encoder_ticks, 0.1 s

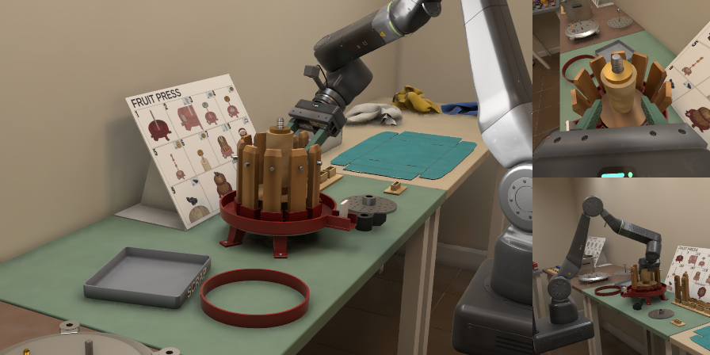R joints 21 35 80 54 77 68, 557 -46 173, 25 75 -61, 95 -32 0, 70. Torso joints 378. Base. Camera -51 1274 542, 43 -86 -28, -89 -45 2
2291,2446,2964,2664,2919,2823,70,378,0,0,2048

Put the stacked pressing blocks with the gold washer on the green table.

2285,2453,2967,2667,2910,2817,70,378,0,0,2048
